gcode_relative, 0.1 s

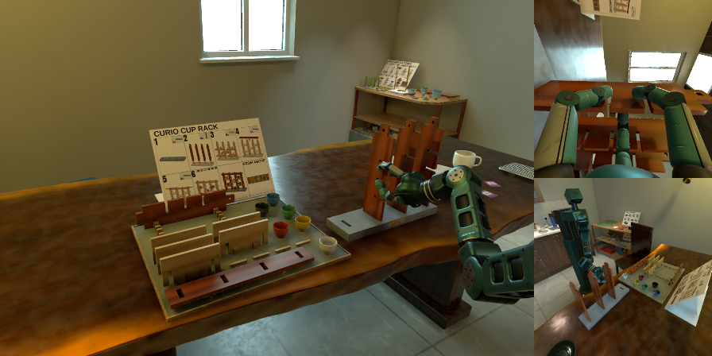R 569 -454 185, 93 -37 -2, -17 -45 88, 34, tips 0 -27 152, 21 12 151, -22 13 151. Base. Camera 165 546 605, 61 -69 -39, -75 -67 2

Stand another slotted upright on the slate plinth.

G91 G1 X0.0 Y0.0 Z0.0 A0.0 B0.0 C0.0 S45.5
M100 (thumb) 0.0 1.1 -0.5
M100 (index) -2.1 -2.0 -0.4
M100 (middle) 1.6 -1.3 0.0
